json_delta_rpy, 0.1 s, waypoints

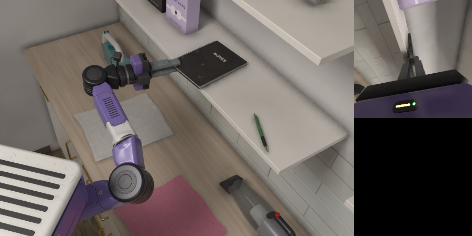R 857 -348 521, 56 -83 -1, 1 -1 100, 13. Camera -84 -554 1292, 67 14 -73, 24 -97 4

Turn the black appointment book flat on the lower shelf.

{"arm": {"position": {"x": -26.3, "y": -16.8, "z": -0.3}, "rotation": {"roll": -0.6, "pitch": -0.2, "yaw": 6.6}, "grip": 0.01}}
